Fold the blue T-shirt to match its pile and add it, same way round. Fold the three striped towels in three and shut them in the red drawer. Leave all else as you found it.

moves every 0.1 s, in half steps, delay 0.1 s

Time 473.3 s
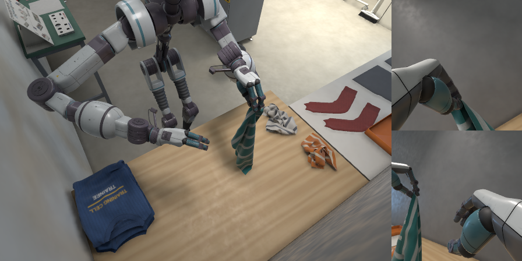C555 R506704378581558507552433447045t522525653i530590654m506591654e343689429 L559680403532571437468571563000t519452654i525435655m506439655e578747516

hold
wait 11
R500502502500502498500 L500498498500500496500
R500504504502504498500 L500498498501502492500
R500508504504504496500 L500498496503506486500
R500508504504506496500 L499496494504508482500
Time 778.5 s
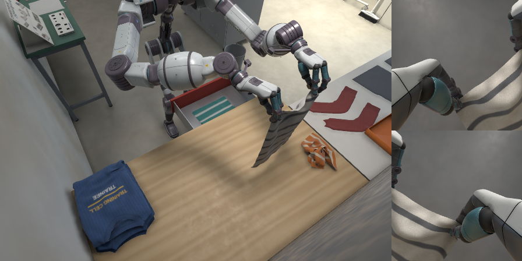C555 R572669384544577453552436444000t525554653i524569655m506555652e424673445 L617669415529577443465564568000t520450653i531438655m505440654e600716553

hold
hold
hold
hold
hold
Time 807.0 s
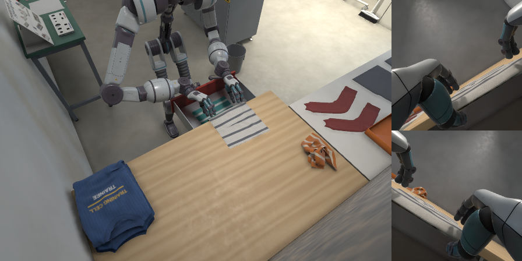C555 R523788481547564439539424449056t521520653i530596655m506596654e384745483 L566788508533565431472576559056t521480653i530404655m506404654e531770674

L500502500
hold
hold
R502502496 L504502498
R505504493498500498500 L505504493498500498500
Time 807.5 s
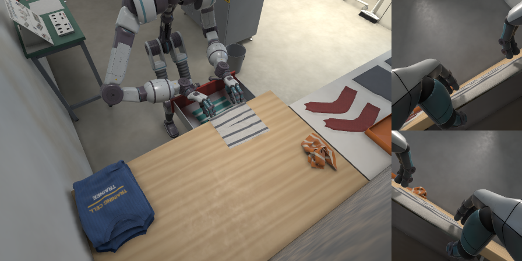C555 R523788481547564439539423449056t521520653i530596655m506596654e384745483 L566789507533564431472577558056t521480653i530404655m506404654e528771674

R507506489496500496500 L507504489496500496500
R509508487496500496500e510500495 L509506485494500497500
R510506483494500497500 L510506481494500497500
R512506481493500495500 L512506481494500497500e434520462
R512504481 L512504481
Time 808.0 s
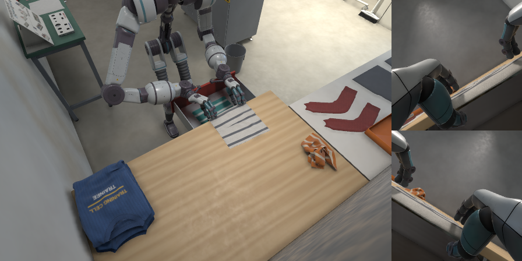C555 R525790478548561437537421452056t521520653i530596655m506596654e386745483 L568790504534561428474580555056t521480653i530404655m506404654e518774668

R512502481 L512502481498500500500
R514500481 L514500481
R512498481 L512498481
R508490483 L510490483
R507484489 L507484489
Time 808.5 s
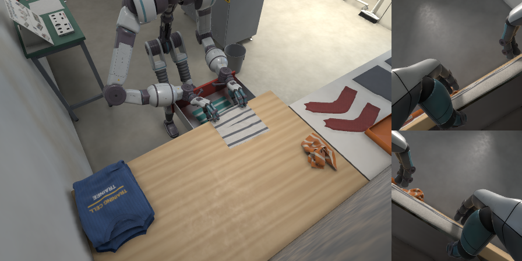C555 R528790472549559436536419453056t521520653i530596655m506596654e388745482 L572790499534559427475581553056t521480653i530404655m506404654e518777662

R503480494500500502500e501488488 L504480496502500502500
R502476498502500502500e499486486 L500476500
R502474498e497486490 L502474498502500500500t500498500
R502476498502500502500t500501500e497490492 L502476498502500500500
R502478496t500502501 L502476498502500500500t500497500
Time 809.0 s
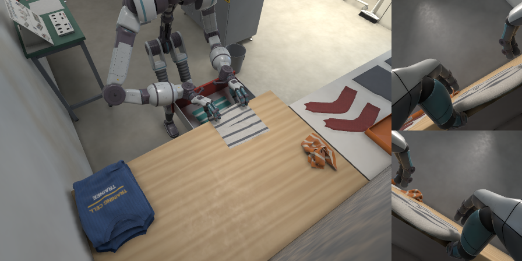C555 R529785471549560437536420452057t521519653i530596655m506596654e388743480 L573785497534560428474580554058t521482653i530404655m506404654e533774664

R504480498 L502482496502500502500
R504482498502500500500 L504484496
R502488496t500504500 L502490496502500500500t500496500
Rt500505499 L502496498
Lt500495500
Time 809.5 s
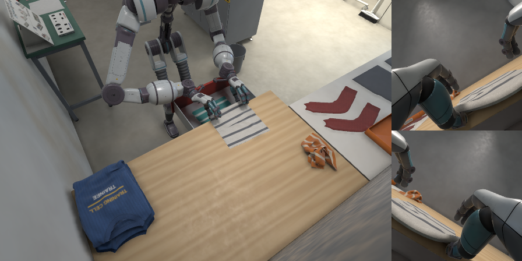C555 R529780471548562438537421451059t521517654i530596655m506596654e387741478 L573780497534562429473579556058t522482653i530404655m506404654e543772664

Rt500506499
Lt499496500
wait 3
Rt500502500i500498500m500498500 Lt500497500i500502500m500502500
Rt500501500i500495500m500495500 Lt500499500i500505500m500505500
Rt500500501m500495500 Li500505500
